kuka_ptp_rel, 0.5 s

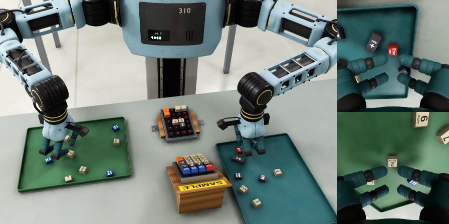R joints 85 70 -91 114 84 -89 64, 422 -308 24, -2 -7 -100, 94 -33 0, 14, tips 19 -15 109, 19 15 109, -19 15 109, -19 -15 109. L joints 88 59 -96 120 -96 88 -110, 406 220 23, -2 7 -100, -99 -15 1, 14, tips 19 15 109, 19 -15 109, -19 -15 109, -19 15 109. Torso joints 657. Base. Camera 1044 -3 781, -72 -1 -70, -1 100 0

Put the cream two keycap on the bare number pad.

R: PTP_REL {A1 -0.08, A2 -0.10, A3 -0.03, A4 0.01, A5 -0.07, A6 0.07, A7 0.12}
R: GRIP(14.1)
L: PTP_REL {A1 -1.68, A2 0.25, A3 -1.09, A4 -0.14, A5 -2.38, A6 -1.97, A7 0.45}
L: GRIP(13.7)
